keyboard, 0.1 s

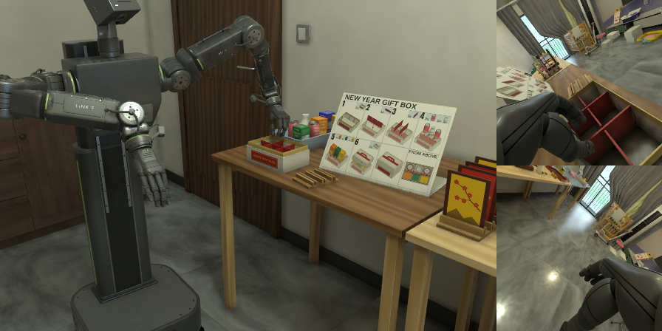R -234 461 1049, 0 100 0, 57 0 -82, 81, tips 13 -10 103, 18 89 104, 3 90 105, -11 90 102, -24 88 86. L 100 525 1763, -11 98 -19, -56 10 82, 27, tips 12 -20 105, 20 -59 106, 5 -59 105, -9 -34 55, -18 -32 49. Base. Camera 1386, -1 35 94, 100 2 0

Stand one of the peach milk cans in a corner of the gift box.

L> d8 r7 w16 i1 q4 z29 thumb 0 4 0 index 0 -4 0 middle 0 -4 0
